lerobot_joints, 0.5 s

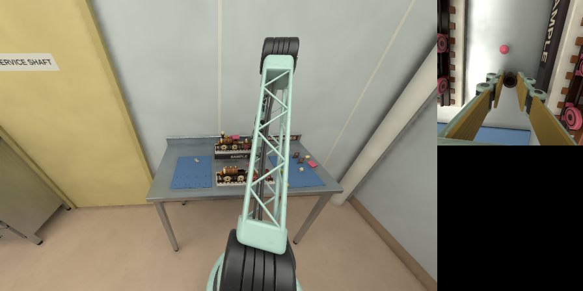R joints 69 50 99 0 31 -108, 317 -758 939, 0 0 -100, 62 -78 0, 27. Torso joints 244. Base. Camera 31 138 1691, 48 -67 -57, -81 -58 0
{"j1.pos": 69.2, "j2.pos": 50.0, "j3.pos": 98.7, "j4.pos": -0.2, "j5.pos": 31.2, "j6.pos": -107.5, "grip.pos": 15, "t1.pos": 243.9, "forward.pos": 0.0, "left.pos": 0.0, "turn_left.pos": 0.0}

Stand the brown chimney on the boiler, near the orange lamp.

{"j1.pos": 69.0, "j2.pos": 48.9, "j3.pos": 99.1, "j4.pos": -0.2, "j5.pos": 31.9, "j6.pos": -107.4, "grip.pos": 13, "t1.pos": 243.9, "forward.pos": 0.1, "left.pos": 0.0, "turn_left.pos": 0.0}
